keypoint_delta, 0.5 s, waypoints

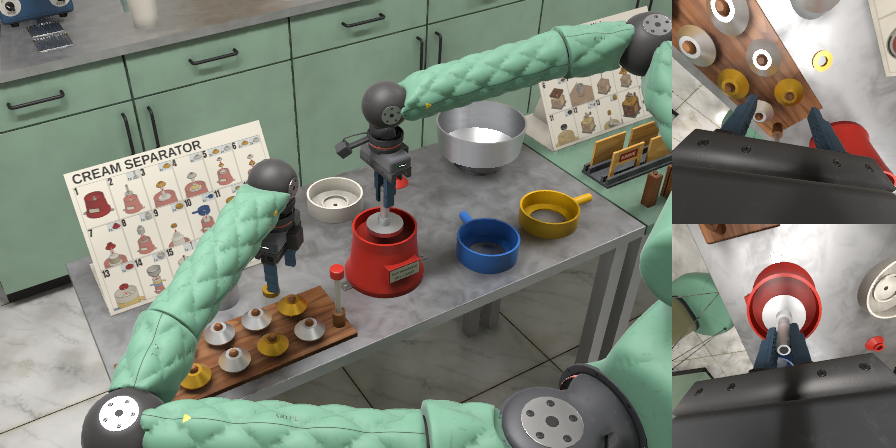R 70 851 1212, 0 100 0, -51 0 86, 17. L -135 926 1076, 0 100 0, 35 0 94, 71. Base. Camera 1046, -2 60 80, 100 3 0

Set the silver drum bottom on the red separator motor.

R500504500491500515509500485 L500500501502499500502500500 B500500500
